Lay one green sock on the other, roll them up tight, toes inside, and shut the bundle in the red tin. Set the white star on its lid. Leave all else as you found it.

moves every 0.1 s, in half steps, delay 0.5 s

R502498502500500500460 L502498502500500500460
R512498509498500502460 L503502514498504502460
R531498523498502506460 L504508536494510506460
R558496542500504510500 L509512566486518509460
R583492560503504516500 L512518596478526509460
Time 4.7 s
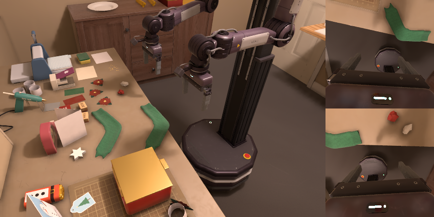C539 R489651511500600500449500586110e558586568 L531638428500600500449500586110e611586471

R595490570507504516460 L515520609474530503460
R595492568513506513460 L517522609474530493500
R591496566516506509469 L514526601475530489500
R593502568518506505500 L516532597479534487500
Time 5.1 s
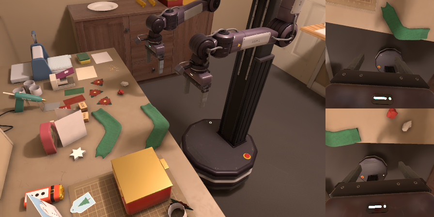C539 R493651514497600499450499587103e562586572 L531639433497600497454501589083e614586472

R597510570512506505500 L518536593488544493500
R601528566496508508500 L524544583506560510500e515488467
R603544558482508509500 L527550577527570517500e553488482
R604550550474506505500 L535552575536574506500
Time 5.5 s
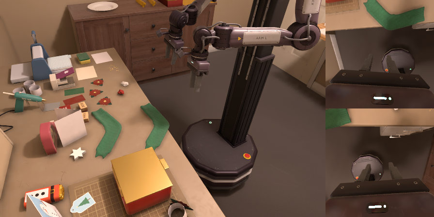C539 R514649529486599507454487588045e567581598 L535644457495597478475520595036e627584459

R592548542474504499500 L535546563536570496500
R567538531480504495500 L528536545526552491500
R539524520488502495500 L515524527512532489500
R516510509 L503510512504516494500
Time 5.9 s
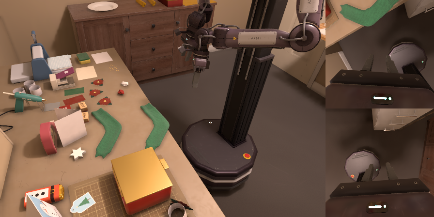C539 R535653543481598510460483590036e555570617 L539653477485597479513523596036e623581447

L498502500
hold
hold
hold
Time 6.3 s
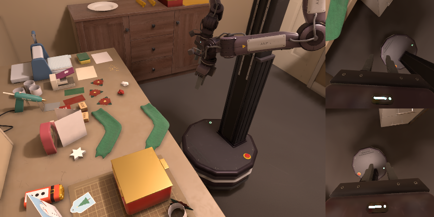C539 R553662552482598494463499593036e566560628 L546662489485599508554502584036e632581452

hold
R502500500
hold
R504498500
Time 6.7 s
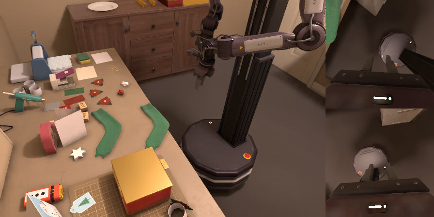C539 R554663552483598493463500593036e567559629 L546663490488599509558500581036e631582454

L504498500
hold
hold
B503500501
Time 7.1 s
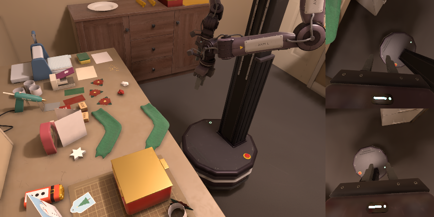C539 R554663552483598493463500593036e567559629 L546663490487599509558500581036e631582454

B510501504
L500500498 B519502508
B528503512
B535504515
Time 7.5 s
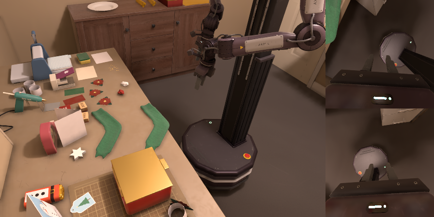C539 R554663552483598493463500593036e567559629 L546663490487599509558500581036e631582454

B541504517
B547505519
B552506521
B555506523
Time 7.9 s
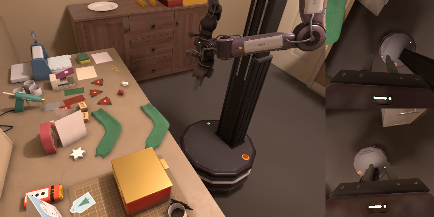C539 R550663549482598492461500592036e563559626 L543663486487599508557501582036e628582452

R500500498 B557507524
B558507524
B558507524
B556506524
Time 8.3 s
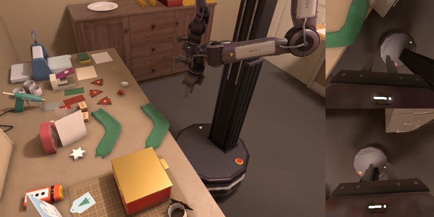C539 R533663533483598492456500590036e544559613 L529663471487599508552500585036e618582442

B553506522
B549505520
B544505518
B538504516
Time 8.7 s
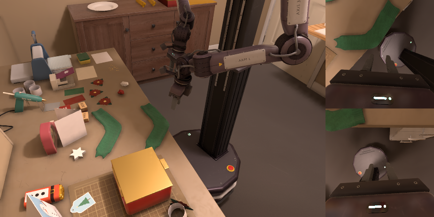C539 R513663512484598491450500587036e518559592 L514663449486599507546500589036e605582428

B531503513
B523502510
B515502507
B507501503
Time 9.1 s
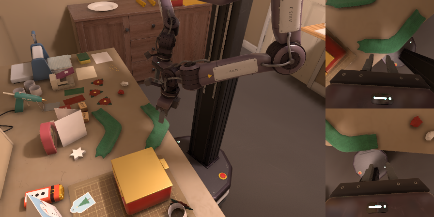C539 R496663492485598490444500583036e495559572 L501663429486599506539500592036e593582414

hold
hold
hold
hold
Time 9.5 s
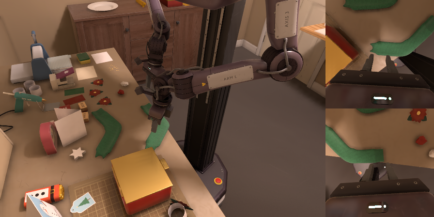C539 R487663480485598489441500581036e482559558 L495663418486599506536500593036e586582405

hold
hold
hold
hold
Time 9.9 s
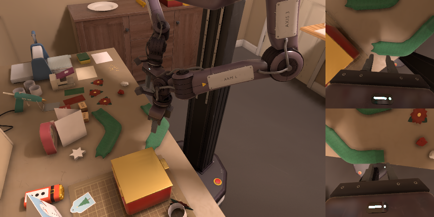C539 R487663480485598489441500581036e480559557 L495663417486599505536500593036e586582403

hold
R502508500e500508500 L502506500e500508500
R502522500e500524500 L502522500e500524500
R500536500e500536500 L502538500e500538500
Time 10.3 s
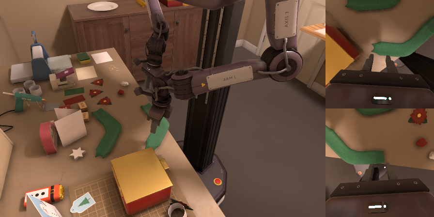C539 R486663479485598489441500581036e480559557 L494663417486599505536500593036e585582404

R502542500e500542500 L502542500e500542500
R502540500e500540500 L500538502e500542500
R502528502e498532502 L500528502e500534502
R502512502 L502512500
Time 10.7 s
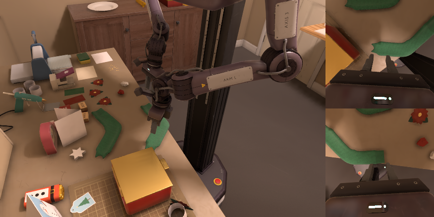C539 R487665479485598489441500581036e480559557 L494664417486599505536500593036e585583404

hold
hold
hold
hold
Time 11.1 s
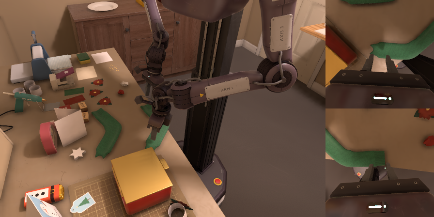C539 R486674479485598489441500581036e480568556 L494674417486599505536500593036e585591403

R496524494500496500500 L496526498
R491546488500494500500 L490550494
R491546488 L490548496
R494538492500498500500 L494538498
R496532494 L496532500
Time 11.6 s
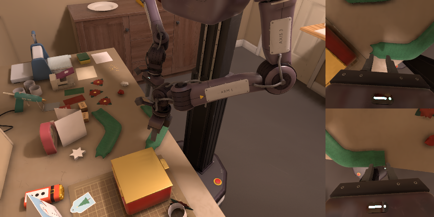C539 R487674479485598489441500581036e480570557 L494674417486599505536500593036e585593404

R500526498500500500464 L498526504500500500464
R506516494 L502516510
R510514490 L509514514
R511514487500498500500 L513514517
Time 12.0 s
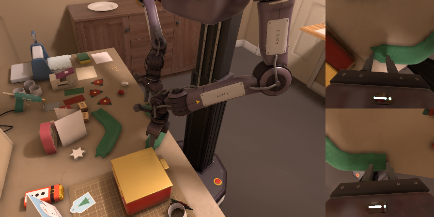C539 R485682478485598489439500579036e482574553 L493682416486599505536500593036e581594402

R510514492 L513514517
R506514498 L510514510
hold
hold
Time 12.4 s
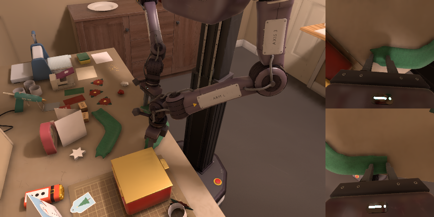C539 R485686476485598489439500579036e483576551 L491686417485599505536500593035e578594402

hold
hold
R502510502 L506512498
R496496500494496502500 L502496498502502502500
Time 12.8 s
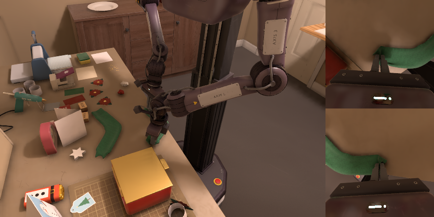C539 R486686474485598488438500579003e484578550 L492686420485599506536500593002e579594403

R486474499488490505500 L496474500504504504500
R470440497480484505500 L480440503508506508500
R458416496474476505500e428428547 L468414507512510509500
R442410495474470505500e404416540 L456410508512512509500
R424416495476466505500e389406525 L444418506510508508500
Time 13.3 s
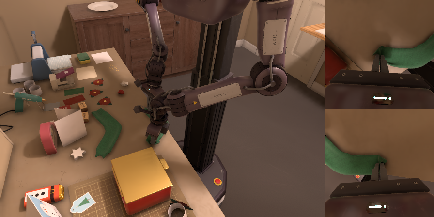C539 R486686474485598488438500578003e484578550 L492686420485599506536500593002e579594403

R410432494484468501500 L432434505508502506500
R400450494492472498500 L426450505506494504500
R394470495494478502500 L422472505504488506500
R398486496494482506500 L424488505503484512500
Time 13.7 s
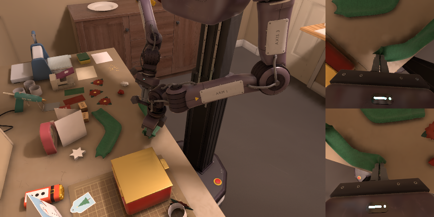C539 R478672473484594470427509568003e474568557 L487672421480597514542496591002e582595405

R420496495496488510500 L444496504501486516500
R446500498496494510500 L464500504499490514500
R474502501 L486502501498494510500
R494500500
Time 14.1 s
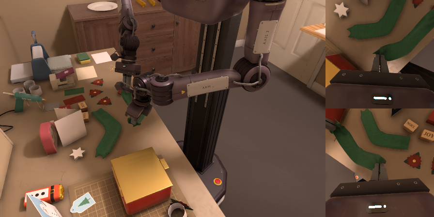C539 R457659472491590458414514548003e451548559 L471659422476595519541492591002e570597412

R502500500500500502500 L502500500
hold
hold
R502498500
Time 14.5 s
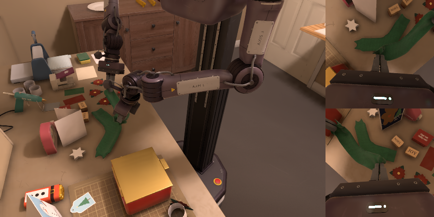C539 R441658471489588454410510541003e443542556 L459658423466592517533495594002e565597409

hold
R498506498502500500500 L498506500500498500500
R490518494504502500500 L490518496500496498500
R476534491508508502500 L477534489498492496500
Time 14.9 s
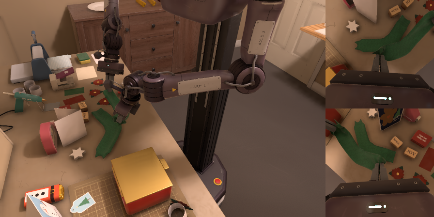C539 R441659471489588454409510541003e444543556 L459659423464592517533496594002e565597408

R464552490514512501500 L465550483496486494500
R461560488518516501500 L463558482494484494500
R464558490520518501500 L465558482494482492500
R470554491520518501500 L471556483494482492500
R476550491518516503500 L479552487494486494500
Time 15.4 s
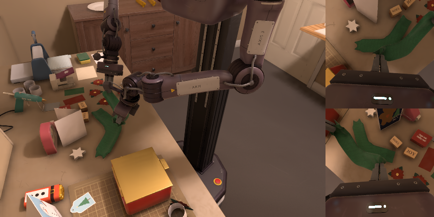C539 R439661471488589455410509542003e445545556 L458661423465592516532495595002e564596408

R484544493514512503525 L486544493494490494526
R492534496512508501500 L490532496494492496500
R496520498 L496520498496496498500
R498508500502502502500 L500508498
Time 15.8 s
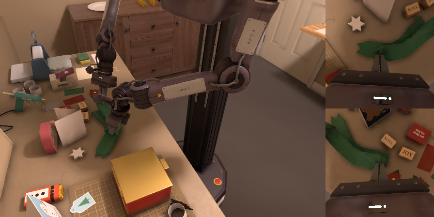C539 R430673468483593468415503553003e451562552 L450673419469595509520497598002e552595407

L502500500
hold
R504498500
R504496500 L504496500
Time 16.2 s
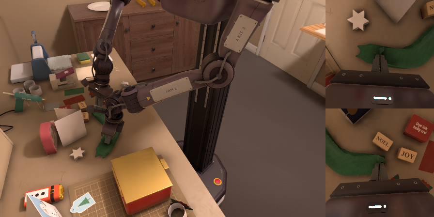C539 R426683467480596481421495561003e454573544 L445683417473596502512501599002e542592409

R506482502 L508482500
R510462506 L514460499
R518450495502488500516 L528446495498502506504
R527448475504470502500 L549442486497508514500
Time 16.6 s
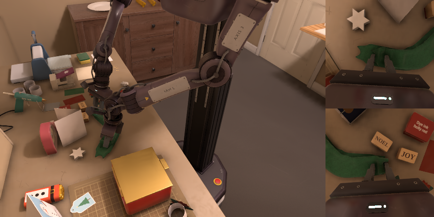C539 R425685467479596482421494562028e455574543 L445685417473596501511502599028e540592409

R534458444506450504500 L575446477493516524500
R542476414508430504500 L593452468487524535500
R546488398508416506500 L605458467482526539500
R548492396508412506500 L609460467478526541500
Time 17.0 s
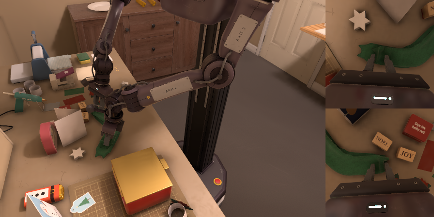C539 R426681467479596482421494562028e454571545 L446680417473596502511502599028e544593408

R542496402510412506500 L605464465472526541500
R536500410512414503500 L600470458462526538500
R528506419516414503500 L596484444447528532500
R523512423518414503500 L589500430433528529500
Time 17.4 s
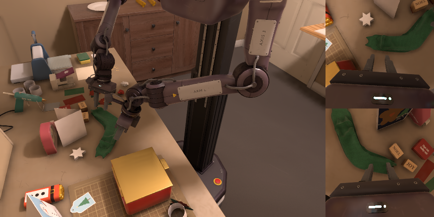C539 R433672456484597480405490528044e450572541 L461668412457590500521511597032e570594398

R519514427520416503500 L585510422423526521500
R519512429520416505500 L585512420415522514500
R515510439516428503500 L575510433422514507500
R510506458512448501500 L556506452440508505500
